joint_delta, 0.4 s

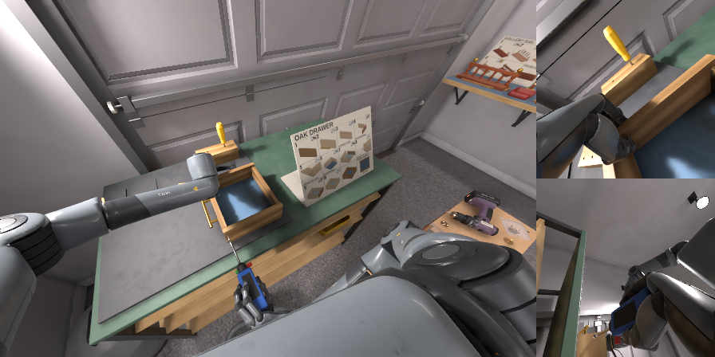R joints 21 43 -109 97 -117 -83 77, 238 -6 55, 98 21 2, -18 80 58, 34, tips -1 21 120, 25 65 123, 6 77 124, -14 68 121. L joints 67 36 -87 89 34 -65 92, 649 28 71, 1 0 -100, -99 -11 -1, 8, tips 17 -31 123, 24 -55 125, 6 -55 124, -13 -54 121. Torso joints 721. Base. Camera 124 -26 633, 62 -22 -75, -33 -94 0

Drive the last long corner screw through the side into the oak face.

R505501504501506504505485t516545483i498478491m501485496r501495499 L500500501501502497502492t507456476i498525487m500516491r501510495 B500500500
